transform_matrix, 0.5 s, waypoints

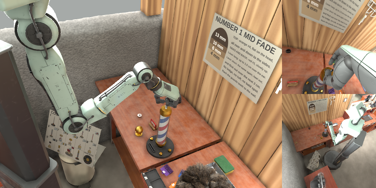R 479 -286 1085, 17 7 -98, 51 -86 3, 9, tips 23 36 129, 24 76 131, 8 52 93, -13 48 80. Base. Camera -323 -574 1836, 68 37 -64, 51 -86 5
matrix: 0.843 0.510 0.170 0.479 0.506 -0.860 0.067 -0.286 0.180 0.029 -0.983 1.085; gripper: 0.009; thumb: 0.023 0.036 0.129; index: 0.024 0.076 0.131; middle: 0.008 0.052 0.093; ring: -0.013 0.048 0.080
base: 0.000 0.000 0.000

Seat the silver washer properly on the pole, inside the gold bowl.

matrix: 0.560 0.782 0.273 0.482 0.706 -0.623 0.336 -0.284 0.433 0.005 -0.901 1.085; thumb: 0.022 0.036 0.128; middle: 0.008 0.053 0.090
